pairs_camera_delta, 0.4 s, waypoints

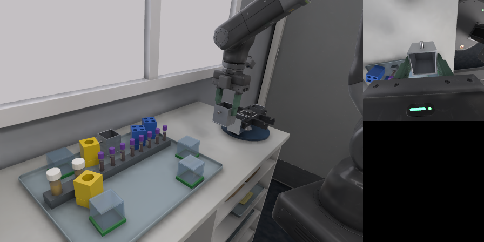R 146 -40 765, -9 91 41, 71 35 -61, 54. Base. Camera 1264, 8 -90 -42

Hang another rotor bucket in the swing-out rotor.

position x=+125 y=-28 z=+82 rotation rx=+0.2 ry=-1.6 rz=-1.1 grip=-6 | base forward=+0 left=+0 turn_left=+0.0
